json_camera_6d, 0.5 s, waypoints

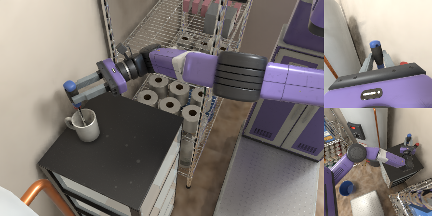R -253 -41 783, -86 44 -25, -50 -73 46, 33. Camera 840, 0 -63 -78
{"arm": {"position": [-0.253, -0.041, 0.783], "rotation": [-0.017, -0.526, -0.850, -0.505, -0.729, 0.462], "gripper": 0.033}}

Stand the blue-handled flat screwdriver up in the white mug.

{"arm": {"position": [-0.253, 0.011, 0.847], "rotation": [-0.017, -0.527, -0.849, -0.499, -0.732, 0.464], "gripper": 0.024}}
